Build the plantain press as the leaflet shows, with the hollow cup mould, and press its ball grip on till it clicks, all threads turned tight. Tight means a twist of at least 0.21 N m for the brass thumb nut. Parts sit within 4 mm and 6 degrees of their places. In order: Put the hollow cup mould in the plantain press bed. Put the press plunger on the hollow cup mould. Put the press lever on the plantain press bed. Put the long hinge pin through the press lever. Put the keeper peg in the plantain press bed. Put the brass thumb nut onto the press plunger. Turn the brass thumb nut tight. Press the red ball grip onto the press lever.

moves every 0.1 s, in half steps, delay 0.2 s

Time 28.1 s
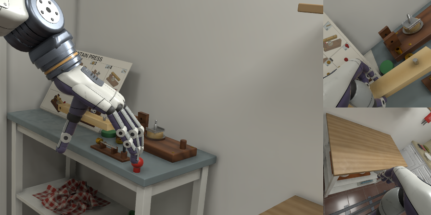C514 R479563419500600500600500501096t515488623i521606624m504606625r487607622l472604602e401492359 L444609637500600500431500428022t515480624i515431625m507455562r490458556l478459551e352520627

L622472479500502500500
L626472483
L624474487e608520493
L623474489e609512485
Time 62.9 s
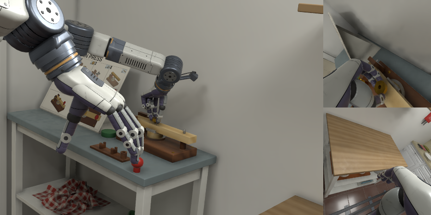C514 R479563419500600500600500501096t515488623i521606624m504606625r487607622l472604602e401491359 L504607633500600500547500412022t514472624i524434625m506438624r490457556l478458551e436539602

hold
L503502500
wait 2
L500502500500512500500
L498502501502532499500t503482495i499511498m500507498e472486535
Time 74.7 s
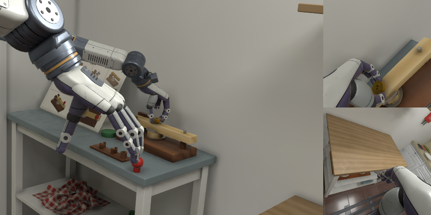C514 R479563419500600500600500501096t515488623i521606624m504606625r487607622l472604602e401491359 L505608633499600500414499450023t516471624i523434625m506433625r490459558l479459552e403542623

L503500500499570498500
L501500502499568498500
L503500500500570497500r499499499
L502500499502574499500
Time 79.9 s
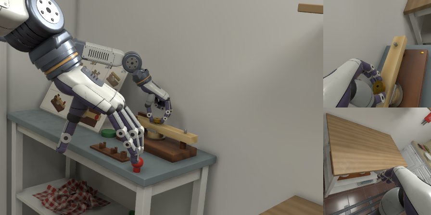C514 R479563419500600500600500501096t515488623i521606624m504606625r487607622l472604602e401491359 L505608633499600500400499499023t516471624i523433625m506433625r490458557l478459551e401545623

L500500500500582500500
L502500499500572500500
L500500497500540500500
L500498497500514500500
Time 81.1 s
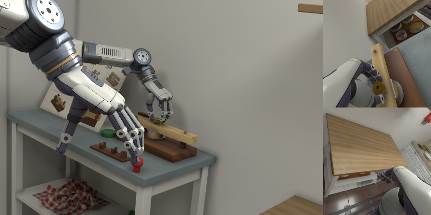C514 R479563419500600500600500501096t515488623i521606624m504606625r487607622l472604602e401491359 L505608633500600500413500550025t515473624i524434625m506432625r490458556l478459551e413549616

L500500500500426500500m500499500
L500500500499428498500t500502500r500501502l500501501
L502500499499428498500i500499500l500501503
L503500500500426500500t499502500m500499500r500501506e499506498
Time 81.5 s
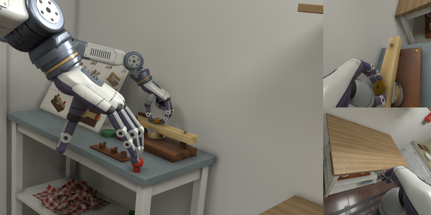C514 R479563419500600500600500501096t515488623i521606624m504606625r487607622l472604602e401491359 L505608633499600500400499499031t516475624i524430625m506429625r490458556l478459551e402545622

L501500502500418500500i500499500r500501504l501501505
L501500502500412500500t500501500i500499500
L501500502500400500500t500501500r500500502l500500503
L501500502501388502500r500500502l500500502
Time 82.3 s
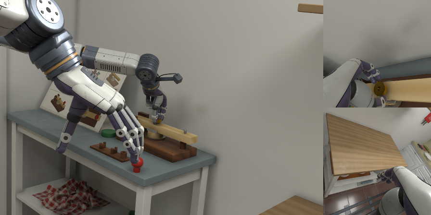C514 R479563419500600500600500501096t515488623i521606624m504606625r487607622l472604602e401491359 L505608634501600500479500402035t515478624i524428625m506428625r490460564l478461558e414551615

L497502497500416503500
L496502495500452503500
L497502497500484503500
hold
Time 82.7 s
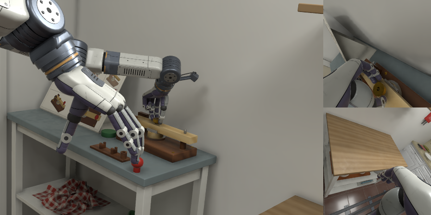C514 R479563419500600500600500501096t515488623i521606624m504606625r487607622l472604602e401491359 L505608634501600500545500411035t515478624i524428625m507428625r490460566l478460559e433553599

hold
L499500498500504500500t500492500i500508500m500508500
L499500498500508500500t500498500i500501500m500501500
L499500498500514500500t501492498i499503499m499503499r500500499l501500499
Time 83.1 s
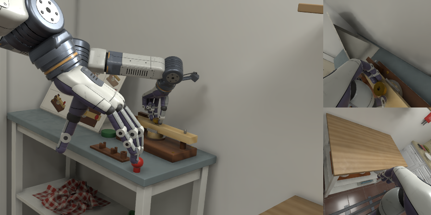C514 R479563419500600500600500501096t515488623i521606624m504606625r487607622l472604602e401491359 L505608634500600500547500412035t515478624i524429625m507428625r490460566l478460559e435552597

L498500501500524500500t501487496i499504498m499504498r500500497l501500497e474498528
L500500503500558500500t501483495i499507498m499507497
L500498503500592500500t501485496m500506498r500500497
L498498501499614498500i499508498r500500497l500500498
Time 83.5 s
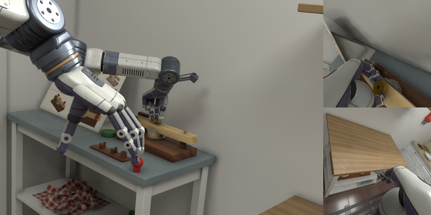C514 R479563419500600500600500501096t515488623i521606624m504606625r487607622l472604602e401491359 L505608633500600500533500406025t516472623i523432625m506433624r490460564l479460557e432553600

L498498501497620500500i499508499m500506499l501499498
L500498500500620500500r500500497l501499498e411466562
L500500497499618498500t500485496l500499498
L500500497499606498500t500484496i499509498m500507498r499499497l500500498
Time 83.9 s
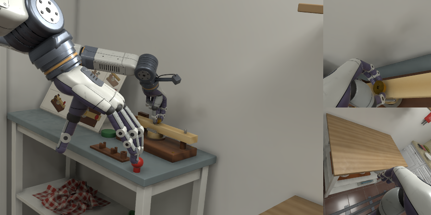C514 R479563419500600500600500501096t515488623i521606624m504606625r487607622l472604602e401491359 L505608634499600500455499411024t516472623i523433625m506433624r491460560l479460555e413552616

L500498500499590498500e465474520
L500500500499578498500t499485496l500499498
L500500500499574498500
L500500500499572498500r500499499l500499499
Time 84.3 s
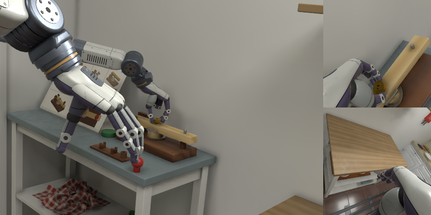C514 R479563419500600500600500501096t515488623i521606624m504606625r487607622l472604602e401491359 L505608633499600500407499463024t516471624i524433625m505433625r490459558l479459552e401545623

L500500500499570498500
L500500500500572500500
L500500500500576500500r500499499
L500500500500580500500
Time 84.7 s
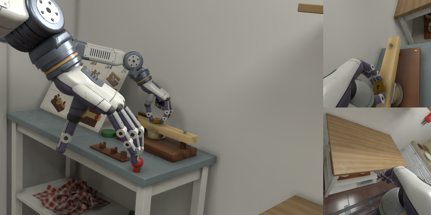C514 R479563419500600500600500501096t515488623i521606624m504606625r487607622l472604602e401491359 L505608633500600500401500514024t516472624i524433625m505433625r490458557l478458551e402546622

L500500497500570500500
L500500497500538500500
hold
hold
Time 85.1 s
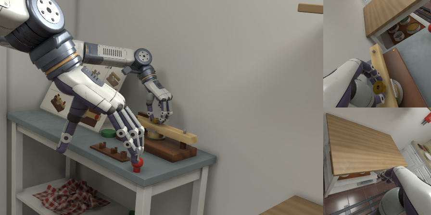C514 R479563419500600500600500501096t515488623i521606624m504606625r487607622l472604602e401491359 L505608633500600500420500560024t515472624i524433625m505434625r490457556l478458551e415549615

L500500500500488500500t500487496i499506498m501506498
L500500500500472500500t500495499i500502499m500502499
L501500502503450500500t500501500i500499500m500499500
L500498500500432500500t501503500i500497500m499497500e435482538
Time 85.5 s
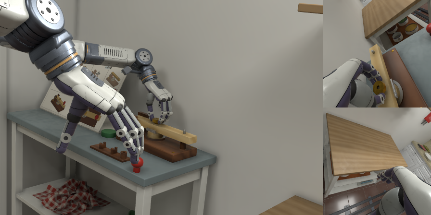C514 R479563419500600500600500501096t515488623i521606624m504606625r487607622l472604602e401491359 L505608633500600499418500557024t515472624i524433625m506433625r490457556l478458551e416549615

L500498500499424498500t501504500i500496500m500496500
L500500500499426498500m500497500
L502500499500428500500t500502500i500499500r500501502l500501501
L502500499500430500500t500502500r500503503l500500503
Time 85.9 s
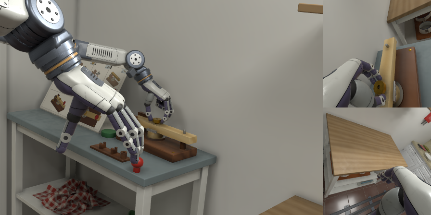C514 R479563419500600500600500501096t515488623i521606624m504606625r487607622l472604602e401491359 L505608633500600500401500512031t515476624i524429625m505430625r490457556l478458551e404546621

L502500499500426500500i500500501m501499500r500502506l500501503
L501500502500420500500i500499500r500501504l501502506
L501498502500418500500r500500503
L501500502500408500500r500500502l500500503
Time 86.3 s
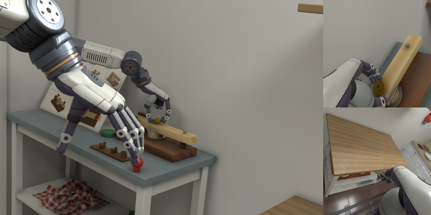C514 R479563419500600500600500501096t515488623i521606624m504606625r487607622l472604602e401491359 L505608633499600500408499461034t515478624i524429626m506429625r490460561l478459554e401544623

L501500502500392500500r500500502l500500502
L501500502501382502500r500500502
L500500500501378502500r500500502
L500502497501386502500r500500502
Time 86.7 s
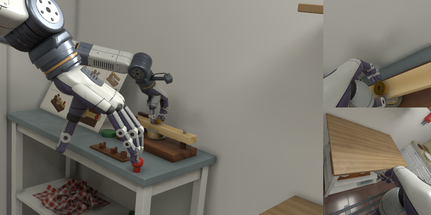C514 R479563419500600500600500501096t515488623i521606624m504606625r487607622l472604602e401491359 L505608634501600499455499411035t515478624i524428625m506428625r490460564l478460559e408548619

L499502498500394503500
L497502497500408503500
L496502495500446503500
L497500497500480503500
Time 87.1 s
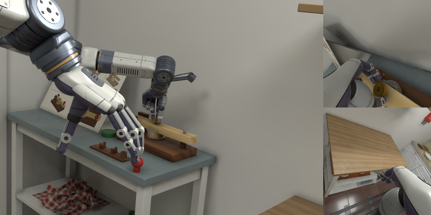C514 R479563419500600500600500501096t515488623i521606624m504606625r487607622l472604602e401491359 L505608634501600500532500405036t515479624i524428625m506428625r490460566l479461559e427553604

L497500500
hold
hold
hold
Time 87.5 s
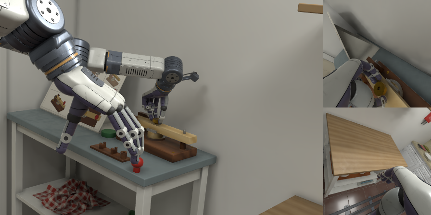C514 R479563419500600500600500501096t515488623i521606624m504606625r487607622l472604602e401491359 L505608633500600500547500412036t515478624i524428625m506428625r490460566l479461559e435552598

L502500499500504500500t500489500i500511500m500511500
L502500499500508500500
L500500500498514501500t500499500i500499500m500499500e485496516
L498502501498524501500t501495498i499498499m500498499r500500499l500500499
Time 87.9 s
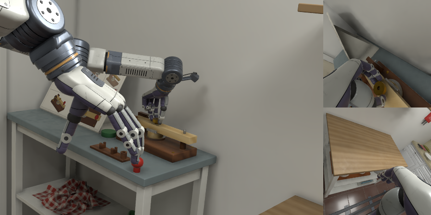C514 R479563419500600500600500501096t515488623i521606624m504606625r487607622l472604602e401491359 L505608633500600500545500411026t515474624i524433625m506434625r490460566l479461559e434552598

L500502503499558498500t501487496i499502498m500502497r500500497l500500497
L500500503499592498500t501484495i499507498m500506497l501500497
L498498501499614498500t501486496r500500497
L498498501500618500500t501485496i499508498m500508498r500500497l501499498e406474572
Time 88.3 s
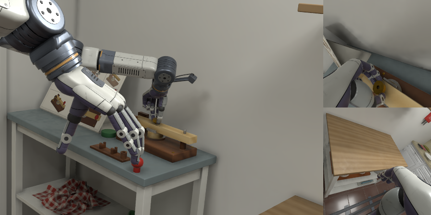C514 R479563419500600500600500501096t515488623i521606624m504606625r487607622l472604602e401491359 L505608633500600500516500401025t516472624i524432625m506433624r490460564l478461557e428553604

L500498500500622500500l500499498
L502500499499620498500t500485496r500500497l500500498
L502498499497604497500l500500498e444468533
L502498499497586497500r500499497l500499498
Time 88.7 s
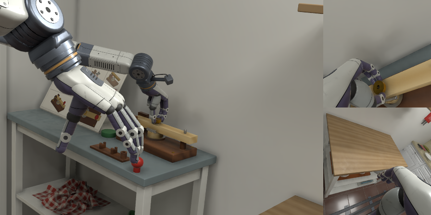C514 R479563419500600500600500501096t515488623i521606624m504606625r487607622l472604602e401491359 L505608633498600500436499423024t516472624i524432625m506433624r490460561l479460555e409549619

L502498499499576498500
L502498499499574498500
L501498502499572498500r500499499l500499498
L501498502500570497500
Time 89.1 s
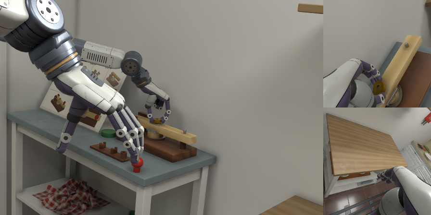C514 R479563419500600500600500501096t515488623i521606624m504606625r487607622l472604602e401491359 L505608633499600500403499475024t516472624i524433625m506433624r490459558l479459552e401544623

L500500500500574497500
L500500500500578500500m499507498r499499499
L500500500500582500500
L502500499500568500500
